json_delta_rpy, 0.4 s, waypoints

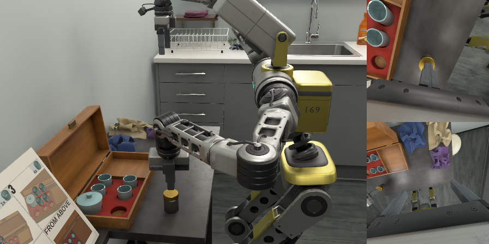R 438 -157 1181, 0 0 -100, 0 -100 0, 110. L 353 293 868, 2 -17 -99, -100 -9 0, 0. Base. Camera 178 1212 1452, 13 -91 -38, -99 -13 -3

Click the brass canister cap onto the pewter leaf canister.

{"right": {"position": {"x": 0.1, "y": 0.0, "z": -1.0}}, "left": {"position": {"x": 0.7, "y": -1.0, "z": -5.9}, "rotation": {"roll": 9.6, "pitch": 1.2, "yaw": -2.1}}, "base": {"forward": -0.5, "left": 0.0, "turn_left": 0.0}}
